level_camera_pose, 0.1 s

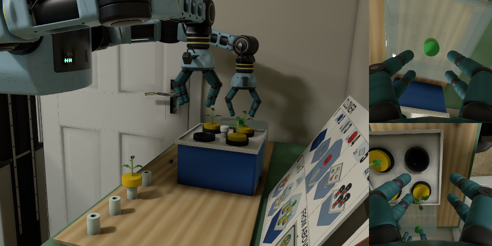R 37 139 880, 1 100 1, -93 1 36, 56, tips 19 -36 131, 19 36 131, -19 36 131, -19 -36 131. L 203 213 1124, 0 100 -1, 100 0 -8, 49, tips 18 32 131, 19 -33 131, -19 -33 131, -19 33 131. Base. Camera 1219, 1 22 97, 100 -3 0
R509535470501600501407501536056t500500500i500500500m500500500r500500500 L551553531500600499600500492049t500500500i500500500m500500500r500500500 B500500500

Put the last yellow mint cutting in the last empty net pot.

R494538454500600500406500535056m500501500 L551553531500600500600500492049
